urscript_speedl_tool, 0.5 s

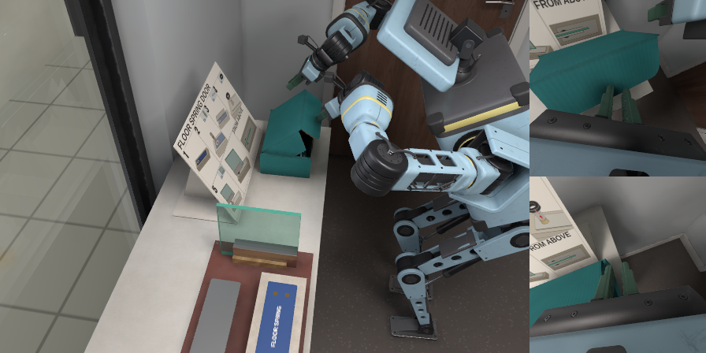R 92 803 1288, -61 76 22, 31 -2 95, 15. L 180 813 1123, -44 77 46, 72 0 70, 16. Base. Camera 972, 0 69 72, 100 0 0

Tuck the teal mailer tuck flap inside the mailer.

speedl(in_tool([0.049, -0.181, 0.108, 0.20, -0.53, -0.14]), a=5) # right
rq_move(220) # right
speedl(in_tool([0.000, 0.000, 0.000, 0.00, 0.00, 0.00]), a=5) # left
rq_move(218) # left
set_base([0.000, 0.000, 0.000])
